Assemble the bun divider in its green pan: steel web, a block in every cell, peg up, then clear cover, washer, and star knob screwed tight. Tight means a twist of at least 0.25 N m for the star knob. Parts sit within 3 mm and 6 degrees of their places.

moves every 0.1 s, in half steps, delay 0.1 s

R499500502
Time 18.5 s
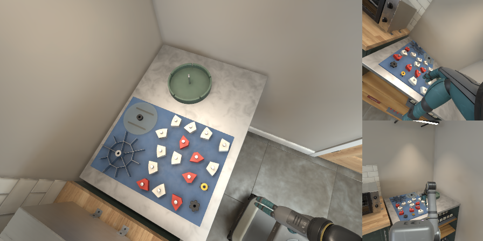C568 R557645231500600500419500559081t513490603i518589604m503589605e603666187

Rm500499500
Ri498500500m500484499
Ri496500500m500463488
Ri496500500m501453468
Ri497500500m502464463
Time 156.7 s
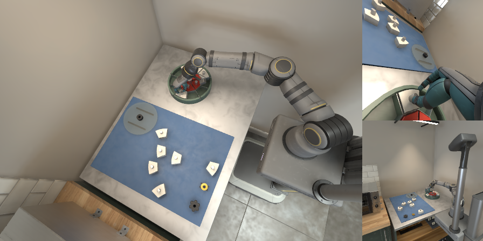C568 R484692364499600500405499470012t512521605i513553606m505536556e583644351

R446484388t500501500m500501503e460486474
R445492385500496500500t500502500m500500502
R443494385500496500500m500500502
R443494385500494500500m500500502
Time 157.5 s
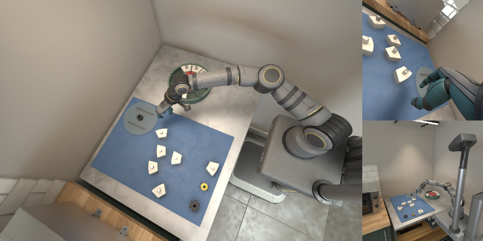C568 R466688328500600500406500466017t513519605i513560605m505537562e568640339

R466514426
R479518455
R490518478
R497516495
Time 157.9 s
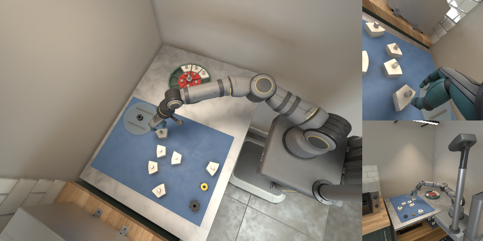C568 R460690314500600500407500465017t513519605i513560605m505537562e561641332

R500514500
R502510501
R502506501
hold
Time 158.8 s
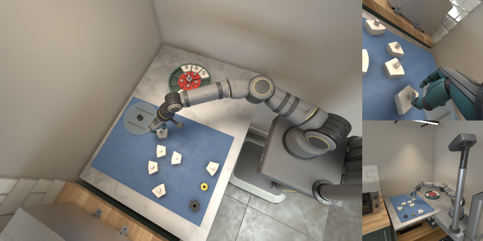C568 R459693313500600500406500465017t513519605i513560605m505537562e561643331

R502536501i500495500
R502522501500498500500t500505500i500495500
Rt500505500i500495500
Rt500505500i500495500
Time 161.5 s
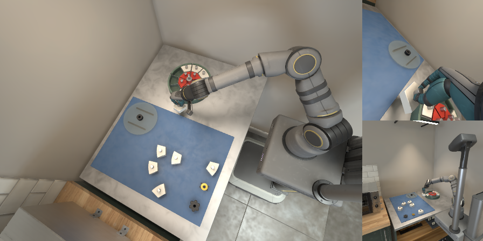C568 R484684343500600500413500549004t512528605i513551606m505537556e583613337

R550498561501552498500e515482492
R550498559501552498500
R548498558500550500500
R550500559500550500500
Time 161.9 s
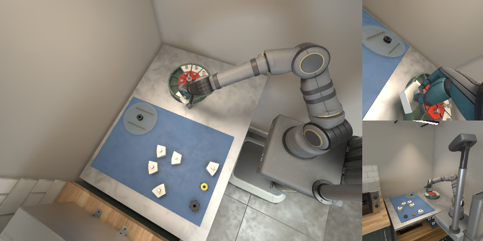C568 R492683353500600500431500573004t512528605i513551606m505537556e586610335

R550498561500550500500
R550500561501552498500
R550498561501552498500
R550498559501552498500e503502505
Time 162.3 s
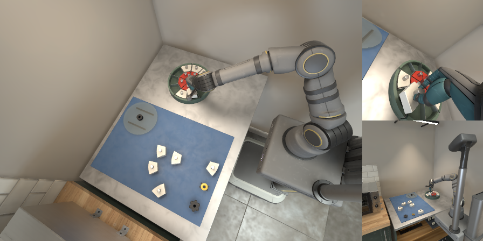C568 R500684362500600500455500589004t512528605i513551606m505537556e588608334

R553500562500550500500
R558502567500550500500
R558508572500544500500
R557516569501532498500
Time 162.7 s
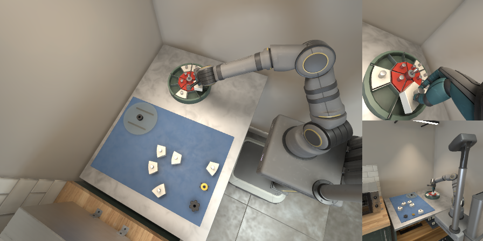C568 R509684372500600499482501598004t512528605i513551606m505537556e588608335

R545522555501520498500
R529524533
R513520513
R503516503
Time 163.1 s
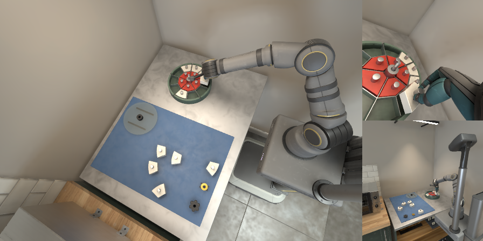C568 R517687382501600499497501600004t512528605i513551606m505537556e590609337

R498512499
R498508499t502508498m500500499
R500506500
hold
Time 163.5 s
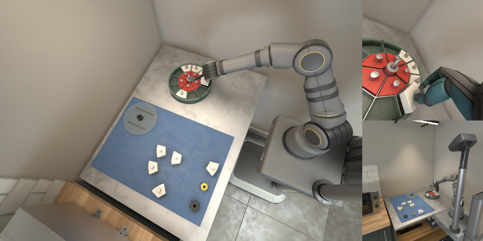C568 R517689382501600500498500600004t513528605i513551606m505537556e589610337

hold
hold
hold
R502500501499500502500
R504504499
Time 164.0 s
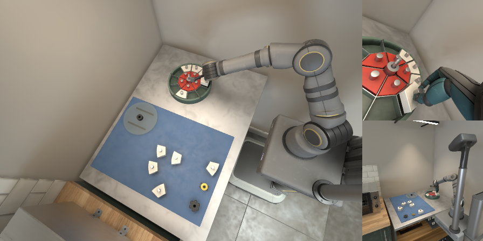C568 R517690382501600500498500600004t513528605i513551606m506537555e589610337

R504508499
R503512499
R500514500e501508509
R500514500
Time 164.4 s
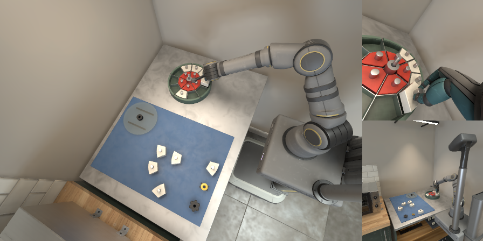C568 R518691382500600499498501600004t513528605i513551606m506537555e589610337

R500514500
R500514500
R500514500
R500514500
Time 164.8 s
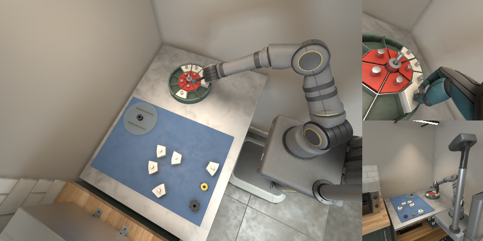C568 R518694382500600499498501600004t513528605i513551606m506537555e589611339

R500514500
R500514500
R499514502
R500512500
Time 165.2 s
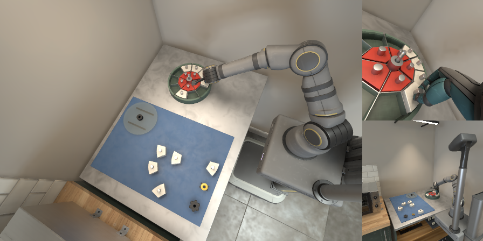C568 R518696382500600499497501600004t513528605i513551606m506537555e589612339

R500508500
R500504500
hold
hold
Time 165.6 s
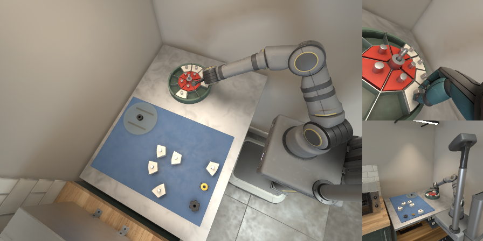C568 R518698382500600499497501600004t513528605i513551606m506537555e588613339

hold
hold
R501502503
hold
hold
R500500500t500508498
hold
hold
R499500502
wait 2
R499498502t500506498i501495498
R499496502t500502499i500498499
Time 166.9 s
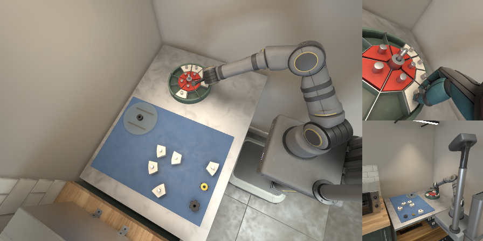C568 R518698382500600499498501600004t513528605i513551606m506537555e588613339

Rt500499500i500501500
R500490500t500499500i500501500
R498474493t501498500i500502500
R491458482500498500500t500498500i499503500
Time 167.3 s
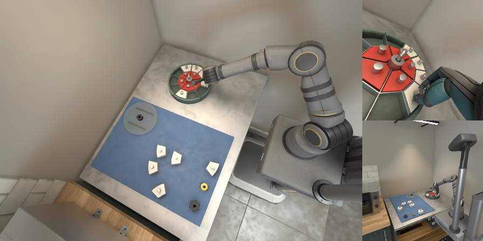C568 R518697382500600499498501600006t513526605i513552606m506537555e588613339

R471456453499498502500t500495500i499505500m500500501
R450462422501496503500t500493500i500506500m500499503
R434478398501494504500t500495500m500498504e467494472
R427486388500492506500e462500475
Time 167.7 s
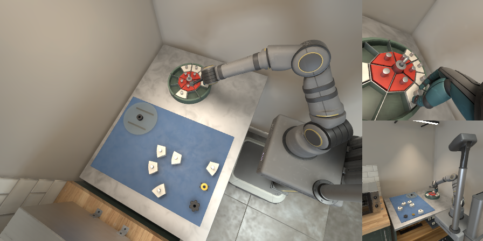C568 R514691376499600499497501600013t513522605i512557606m506537556e587610336

R429494384500490506500m500499503e459506476
R429496384500490506500m500501504
R429496384500490506500
R428496386498490508500m500501501
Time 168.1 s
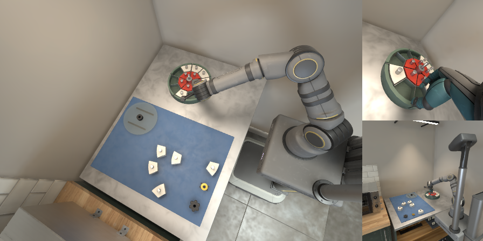C568 R502689358496600500492500600016t513519605i513559606m506535560e581610332

R428498386498490508500m500501501
R428496386498490508500e448524466
R428496386499490508500e447528464
R428496386499490508500e446532459
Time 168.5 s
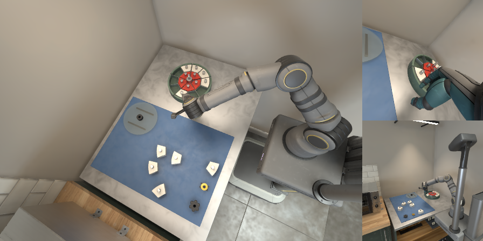C568 R490689339492600499486500599017t513519605i513559606m506536562e572613326

R429498384499490508500e446534453
R429496384499490508500
R430496386498490508500
R430496386498490508500
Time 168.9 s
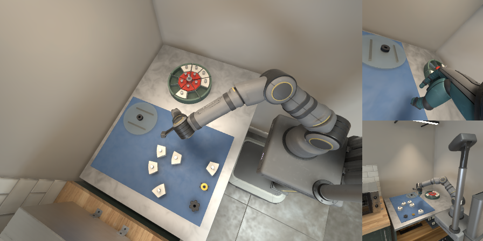C568 R478688320488599498481500598017t513519605i513559606m506537563e563618318

R430498386498490508500
R431500389499492508500
R439508404500494506500
R452514423499496504500
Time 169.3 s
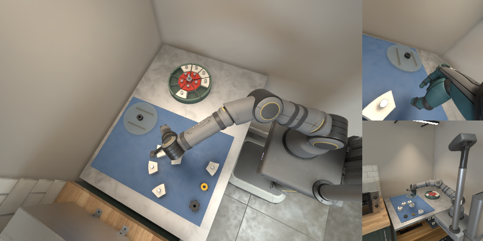C568 R466688301485599496475500597017t513519605i513559606m506537563e554626306

R471520455
R486520479
R497516495
R500512500
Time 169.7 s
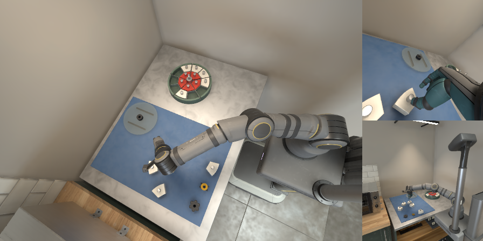C568 R460691291484599495474500597017t513519605i513559606m506537563e550634296

R501510503
hold
hold
R501500503
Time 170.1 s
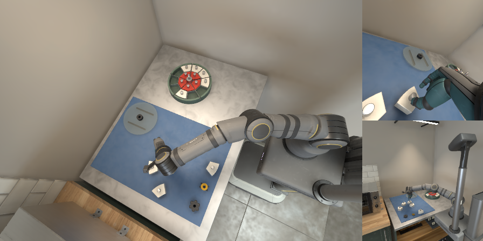C568 R460693291483598495474500597017t513519605i513559606m506537563e550635296

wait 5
R501496503
hold
hold
hold
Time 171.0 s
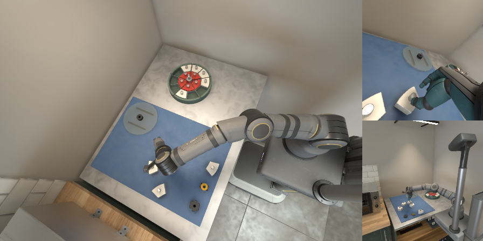C568 R460693291483598495474500597017t513519605i513559606m506537563e550635296

R502516501e498512506
R502530501t500505500i500496500
R502538501t500507500i500494500
R502534501t500507500i500494500
R502522501t500507500i500494500
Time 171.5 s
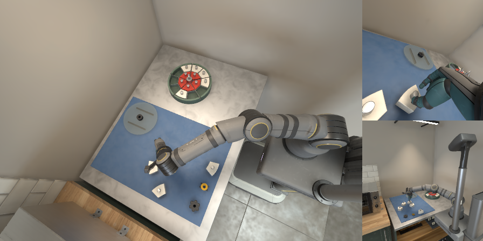C568 R460697291483598495474500597012t513522605i513556606m506537563e550637296

Rt500507500i501494500
R501502503t500507499i501493499
Rt500504499i500496499
Rt501508497i501492497m500500498
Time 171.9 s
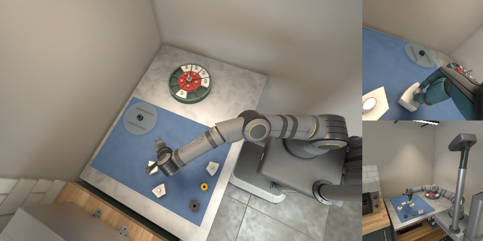C568 R460699290483598495474500596004t513528606i513551606m506537563e549638296

Rm500500497
hold
Rm500500497
R501484503
R501460503
R509438518500492500500m500500497
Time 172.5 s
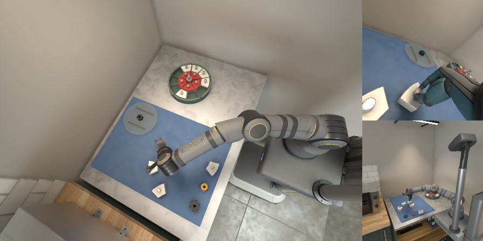C568 R460699291483598495474500596003t513528605i513551605m506537558e549638296

R522428543500480500500
R533436566500468500500
R539454574500458500500e557418601
R540474572500454500500e561434596
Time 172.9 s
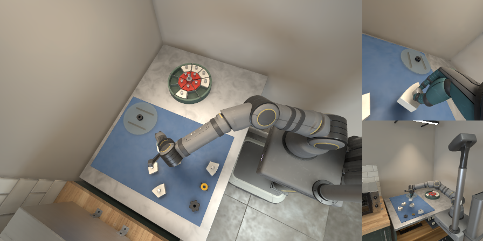C568 R463688297483598494463500593003t513528605i513551605m506537556e553628304

R538486569500450500500
R538492569500450500500
R536494569500450500500
R536494569500450500500
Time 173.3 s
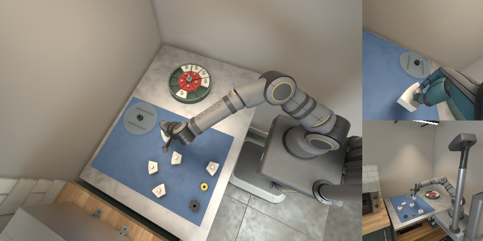C568 R469686308486598490439499579003t513528605i513551605m506537556e563618319

R536494569500452500500
R534494568498452499500e562494567
R534494568498452499500e560506566
R534496568498450499500e559518570
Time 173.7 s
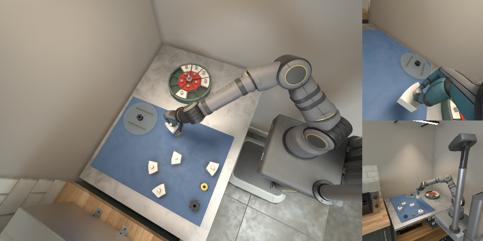C568 R475685319489598486419499559003t513528605i513551605m506537556e574614329

R534496568500450500500e558528567
R534496568500450500500e555540569
R534494568500450500500e553552568
R534492568500450500500e550564565
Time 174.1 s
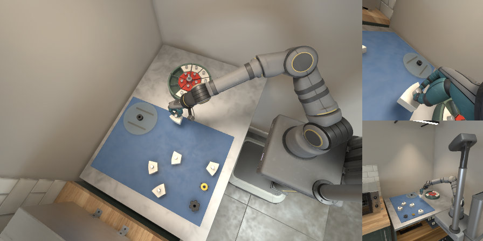C568 R481685330494598484406500534003t513528605i513551605m506537556e583617340

R534494568500450500500
R534496568500450500500
R534496568500450500500
R534496568500450500500
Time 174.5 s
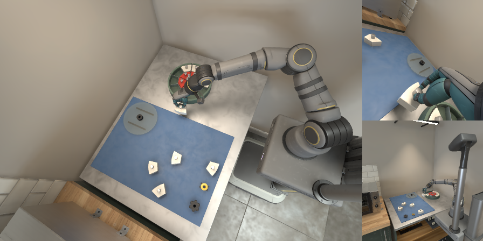C568 R487684341499598483400500507003t513528605i513551605m506537556e591628350

R535496566500450500500
R536496569500450500500
R538498576500450500500
R540504578500456500500
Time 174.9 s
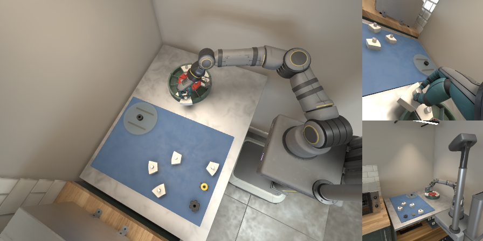C568 R493683352503598483402500479003t513528605i513551605m506537556e593638354

R539514574500468500500
R530520556500480500500
R518522533e497522501
R508520513e499518502
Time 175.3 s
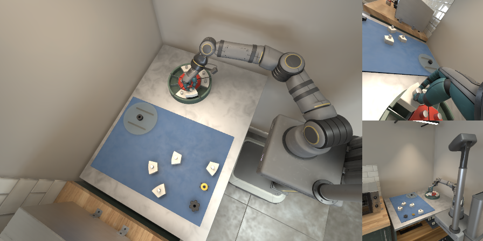C568 R498685364506598483408499462003t513528605i513551605m506537556e591644354

R503516505
R500512500
R500508500
hold
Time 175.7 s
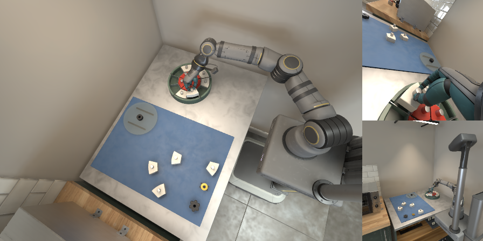C568 R499688365506598484408499461003t513528605i513551605m506537556e591646355

hold
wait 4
R499500497
hold
hold
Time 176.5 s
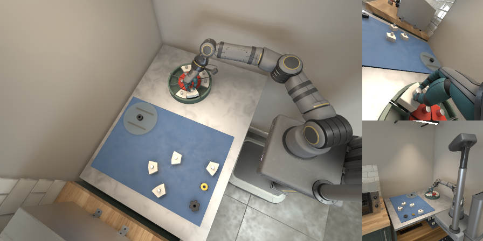C568 R499689364506598484408500461003t513528605i513551605m506537556e591646355

R500498500
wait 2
R500500500
R502502501497498501500
R501506503497496503500
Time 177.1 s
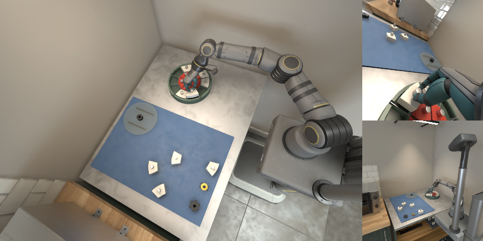C568 R499689364506598484408500461003t513528605i513551605m506537556e591646355

R501508503
R500512500
R501514498
R500514500
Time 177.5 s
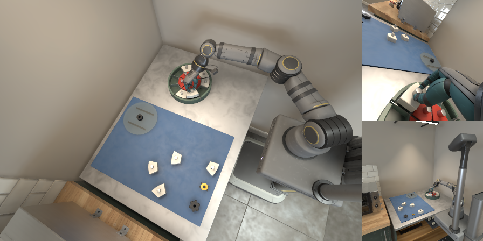C568 R499690365505598483409498460003t513528605i513551605m506537556e591648355

R500514500
R500514500
R500514500
R500514500
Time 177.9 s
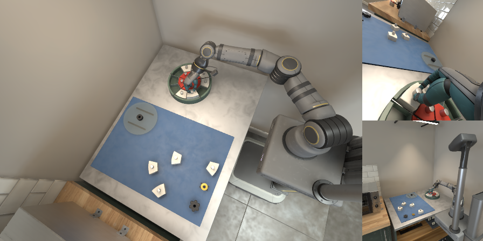C568 R499693364505598482409498460003t513528605i513551605m506537556e591649355

R500514500
R500514500
R500514500
R500512500
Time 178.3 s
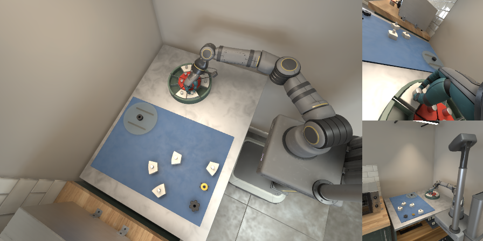C568 R499695364505598482409498460003t513528605i513551605m506537556e591650355

hold
hold
hold
hold
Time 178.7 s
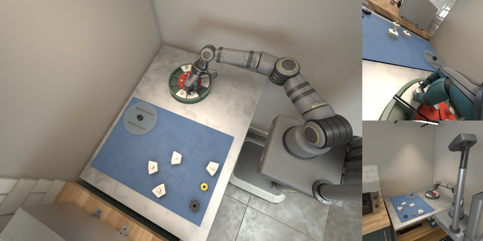C568 R499697364505598483409498460003t513528605i513551605m506537556e591651355

R500496500t500504499i500497499
Rt500499500i500499500
R500494500i500501500
R500490500t500498500i500501500
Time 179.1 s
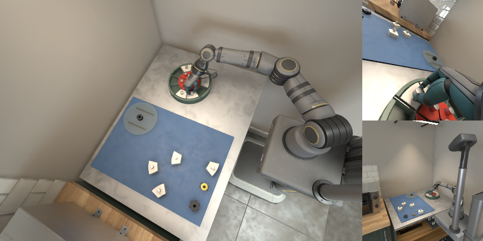C568 R499697364505598483409498460005t513527605i513552606m506537556e591650355

R499472491t500498500i500502500
R494456479500502500500t500497500i500503500
R487456449498512499500t500493500i500507500m500500502e518472504
R478466421495526496500e524468504
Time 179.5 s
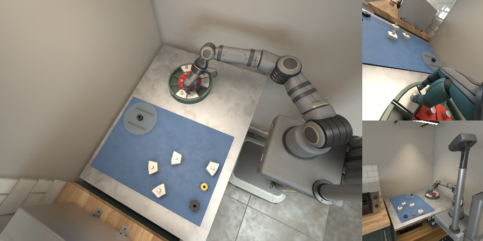C568 R498692363505598483408498460009t513524605i513554606m506537556e591648355

R477480408492538498500e527468507
R478490413490544497500t500499500m499500505e528464503
R480494420490546499500
R481498424490546499500m500500502
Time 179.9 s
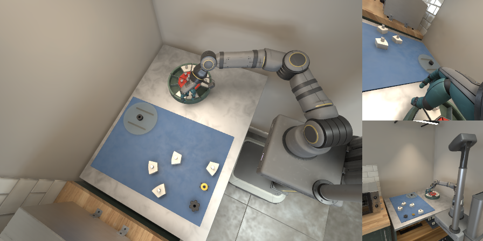C568 R495689349503598478402499480016t513519605i513560606m505537560e595643356

R481498424489548501500m500500501
R483500425489548501500m500500501
R483498425489548501500
R483498425489548501500e476414456
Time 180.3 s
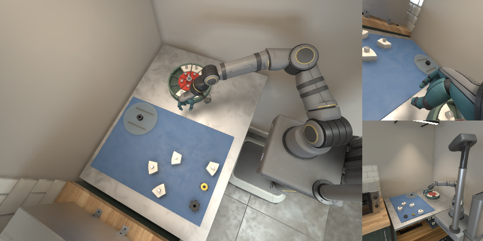C568 R491689336497596473400498507016t513519605i513560606m505536562e596633354

R481498422489548501500
R481498422489548503500
R481498422489548503500
R483498423491548503500
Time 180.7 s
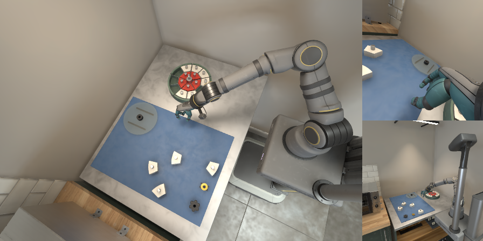C568 R488689323488595470406499533016t513519605i513560606m505537562e592618345

R483496423490548505500e455432401
R483494425490550505500
R483494425491550508500
R483496423491550508500
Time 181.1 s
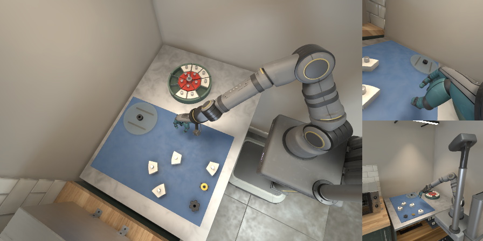C568 R485688310478593469418500557016t513519605i513560606m505537562e584606329

R483496423493548508500
R484498421493548508500
R486500415493548508500
R485502411494546506500
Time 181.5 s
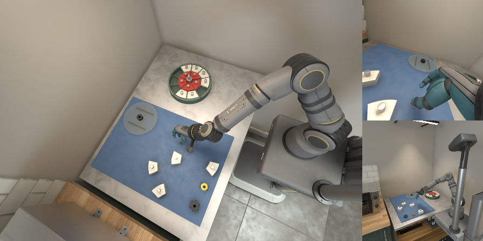C568 R482688298466590473437499577016t513519605i513560606m505537562e577605321

R486508413496538505500
R488516422497526503500
R492520449
R496520473
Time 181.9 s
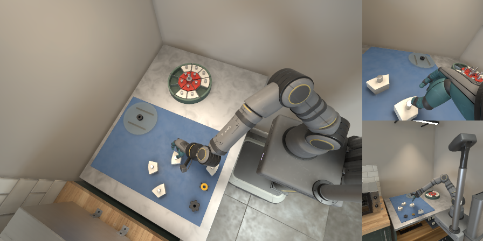C568 R479689284459589478454500589016t513519605i513560606m505537562e568609313

R498518493
R500514500
R500510500
R502506501
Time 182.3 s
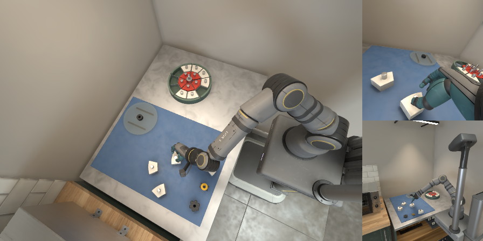C568 R478692282458588479455500589016t513519605i513560606m505537562e565611311

hold
R501500503
hold
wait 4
R501498503
